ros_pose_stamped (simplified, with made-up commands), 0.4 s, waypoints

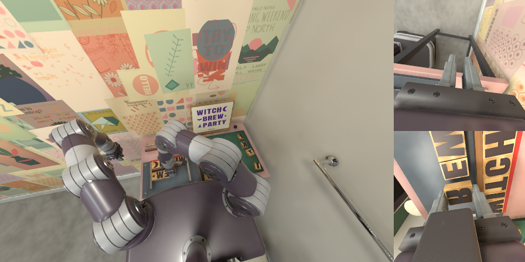R 320 84 63, 0 0 -100, 100 0 0, 49. L 468 407 84, 0 0 -100, 100 0 0, 17. Base. Head -12 54. Camera 14 -12 896, 57 -12 -81, -20 -98 0
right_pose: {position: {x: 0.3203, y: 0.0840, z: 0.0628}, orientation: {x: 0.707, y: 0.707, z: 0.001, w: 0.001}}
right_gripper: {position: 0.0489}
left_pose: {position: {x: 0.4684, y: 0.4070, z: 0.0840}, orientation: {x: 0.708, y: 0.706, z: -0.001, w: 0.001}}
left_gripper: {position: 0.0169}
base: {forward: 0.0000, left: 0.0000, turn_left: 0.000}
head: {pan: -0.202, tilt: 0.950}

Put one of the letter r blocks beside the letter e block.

right_pose: {position: {x: 0.3211, y: 0.0879, z: 0.0348}, orientation: {x: 0.707, y: 0.707, z: 0.001, w: 0.002}}
right_gripper: {position: 0.0391}
left_pose: {position: {x: 0.4681, y: 0.4069, z: 0.0845}, orientation: {x: 0.704, y: 0.710, z: -0.001, w: -0.003}}
base: {forward: -0.0004, left: 0.0002, turn_left: 0.000}
head: {pan: -0.197, tilt: 0.950}
